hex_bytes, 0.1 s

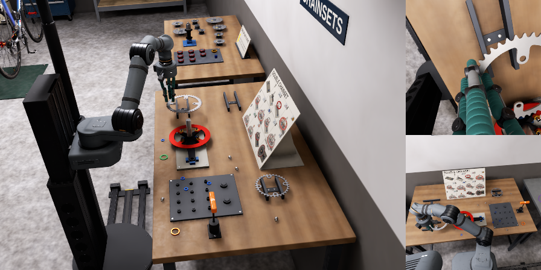R -221 977 1766, 0 100 1, 88 0 48, 24. Base. Camera 1070, -3 57 82, 100 5 0

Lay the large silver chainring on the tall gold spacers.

6D97F976780A8148E0FFF800800800
